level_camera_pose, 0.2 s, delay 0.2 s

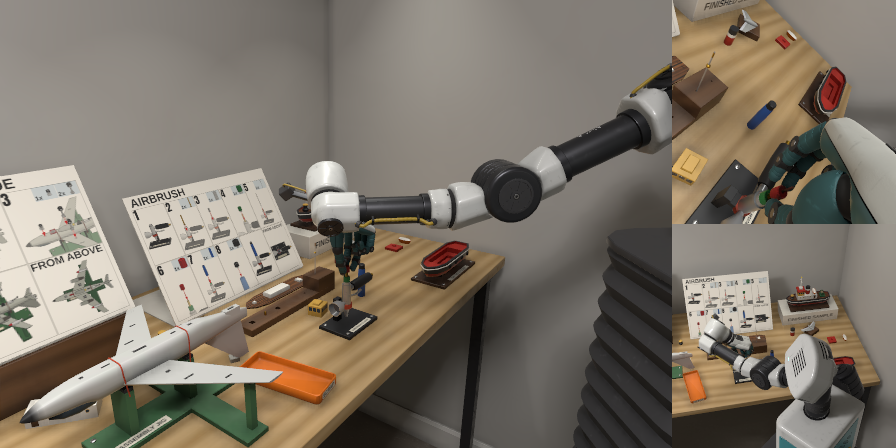R 22 397 940, 0 100 0, 48 0 88, 14, tips 15 32 124, 24 61 125, 6 61 126, -10 40 66, -21 39 59. Base. Camera 538, 0 31 95, 100 0 0
R506599485500600500548500588014t500500500i500500500m500500500r500500500l500500500 B500500500

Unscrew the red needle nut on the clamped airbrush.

R505599485500600500548500588005t500501500i500492500m500493500r500499499
